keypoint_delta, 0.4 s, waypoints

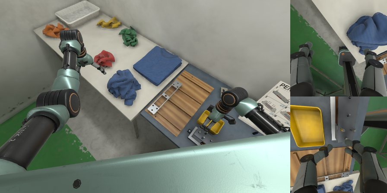R 328 676 216, -14 98 -17, -60 -21 -77, 30, tips 0 -24 145, 12 23 147, -12 23 147. L -319 592 496, 0 100 -1, 99 0 14, 126, tips 0 75 145, 12 -74 147, -12 -74 147. Base. Camera 807, 0 87 50, 100 0 0

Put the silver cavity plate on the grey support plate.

R500499495503500504497499497t500500500i500500500m500500500 L501496495500500500500500501 B524507512
